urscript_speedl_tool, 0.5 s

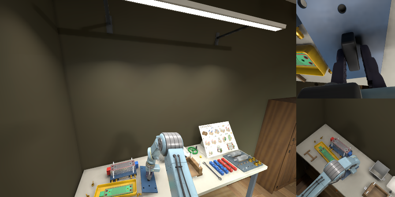R -5 732 620, -22 97 -3, 96 22 14, 23. Base. Camera 773, 0 21 98, 100 0 0

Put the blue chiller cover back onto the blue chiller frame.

speedl(in_tool([0.000, 0.000, 0.000, 0.00, 0.00, 0.00]), a=5)
rq_move(255)
set_base([0.000, 0.000, 0.000])
